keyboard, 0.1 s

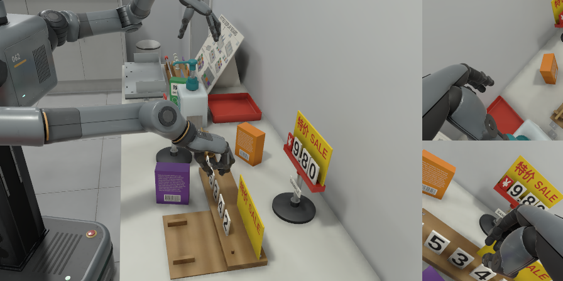R 31 548 740, 16 99 4, 96 -17 22, 12, tips 17 33 123, 25 62 125, 6 62 124, -13 40 66. L -28 333 1189, 0 100 0, -100 0 5, 96, tips 17 13 122, 29 -106 123, 6 -107 125, -18 -107 121. Camera 1483, 2 53 85, 100 -4 0

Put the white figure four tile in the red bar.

R> d4 f12 s9 z5
